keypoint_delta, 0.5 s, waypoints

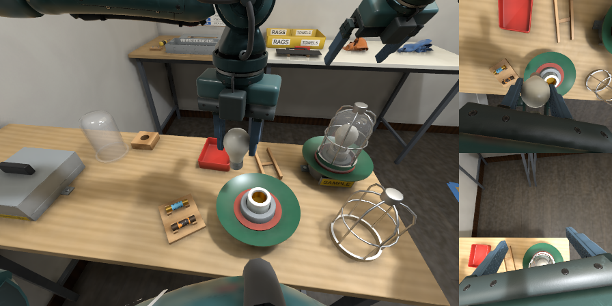R 279 132 464, -3 85 52, 100 -2 9, 110. L 13 222 268, 0 100 0, 96 0 -27, 46. Base. Head 7 42. Camera 405, 0 67 74, 100 0 0

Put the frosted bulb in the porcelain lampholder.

R500500500 L545521463499499510504500489
